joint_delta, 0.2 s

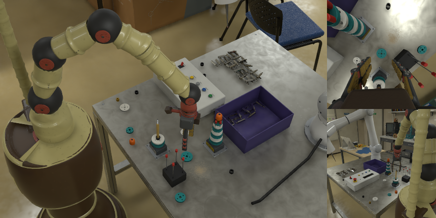R joints 23 16 33 93 0 37 12, 530 -214 126, -1 1 -100, -58 -81 0, 68. Torso joints 250. Base. Camera 39 -1154 1498, 25 62 -74, 92 -39 -1

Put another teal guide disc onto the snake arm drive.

R501549522477497448548499 B500500500
